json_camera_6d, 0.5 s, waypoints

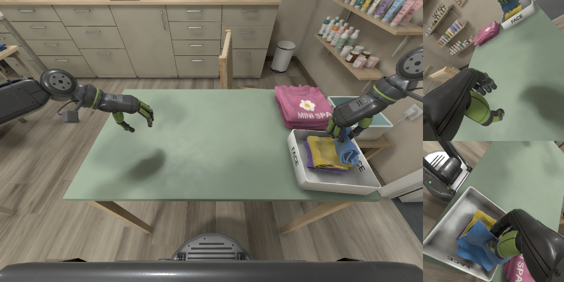R 414 -12 495, 38 60 70, -92 16 36, 7, tips 16 39 123, 21 60 125, 4 61 125, -13 57 122, -27 57 110. L -245 -51 554, 13 57 81, -92 37 -11, 46, tips 15 -17 124, 21 -77 125, 4 -78 126, -13 -78 122, -28 -80 109. Base. Head 0 52. Camera 522, 0 -62 -79
{"right": {"position": [0.414, -0.012, 0.495], "rotation": [-0.106, 0.780, -0.617, -0.917, 0.163, 0.363], "gripper": 0.007, "thumb": [0.016, 0.039, 0.123], "index": [0.021, 0.060, 0.125], "middle": [0.004, 0.061, 0.125], "ring": [-0.013, 0.057, 0.122], "little": [-0.027, 0.057, 0.110]}, "left": {"position": [-0.245, -0.051, 0.554], "rotation": [0.366, 0.733, -0.574, -0.921, 0.372, -0.113], "gripper": 0.046, "thumb": [0.015, -0.017, 0.124], "index": [0.021, -0.077, 0.125], "middle": [0.004, -0.078, 0.126], "ring": [-0.013, -0.078, 0.122], "little": [-0.028, -0.080, 0.109]}, "base": [0.000, 0.000, 0.000], "head": [-0.001, 0.906]}

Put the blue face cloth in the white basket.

{"right": {"position": [0.388, 0.002, 0.514], "rotation": [-0.111, 0.780, -0.616, -0.959, 0.080, 0.273], "gripper": 0.000, "thumb": [0.018, 0.058, 0.114], "index": [0.020, 0.046, 0.120], "middle": [0.004, 0.055, 0.122], "ring": [-0.012, 0.055, 0.121], "little": [-0.027, 0.057, 0.110]}, "left": {"position": [-0.245, -0.051, 0.554], "rotation": [0.366, 0.732, -0.574, -0.921, 0.372, -0.112], "gripper": 0.046, "thumb": [0.015, -0.016, 0.124], "index": [0.021, -0.077, 0.125], "middle": [0.004, -0.078, 0.125], "ring": [-0.013, -0.078, 0.122], "little": [-0.027, -0.080, 0.109]}, "base": [0.000, 0.000, 0.000], "head": [-0.002, 0.906]}
